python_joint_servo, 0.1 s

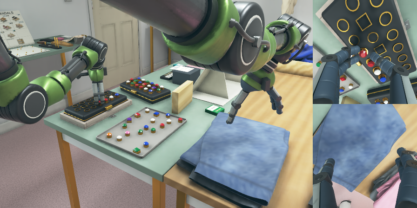R joints -13 58 32 25 -111 38, 722 -21 161, 19 6 -98, 91 -39 15, 126, tips 0 -75 146, 12 74 147, -12 74 147. L joints 34 10 97 -23 -74 -143, 475 532 71, 0 0 -100, 34 94 0, 21, tips 0 19 145, 12 -18 147, -12 -19 147. Torso joints 615. Camera 108 -409 503, 52 74 -42, 82 -57 -1
right.servo_j([-0.234, 1.014, 0.554, 0.430, -1.935, 0.664])
right.gripper.move(0.126)
right.move_thumb(0.000, -0.075, 0.146)
right.move_index(0.012, 0.074, 0.147)
right.move_middle(-0.012, 0.074, 0.147)
left.servo_j([0.585, 0.171, 1.691, -0.410, -1.286, -2.500])
left.gripper.move(0.021)
left.move_thumb(0.000, 0.019, 0.145)
left.move_index(0.012, -0.018, 0.147)
left.move_middle(-0.012, -0.019, 0.147)
torso.move(0.615)

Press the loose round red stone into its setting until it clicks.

right.servo_j([-0.234, 1.014, 0.553, 0.430, -1.935, 0.664])
left.servo_j([0.586, 0.189, 1.734, -0.358, -1.404, -2.545])
left.move_index(0.012, -0.018, 0.146)
left.move_middle(-0.012, -0.018, 0.147)
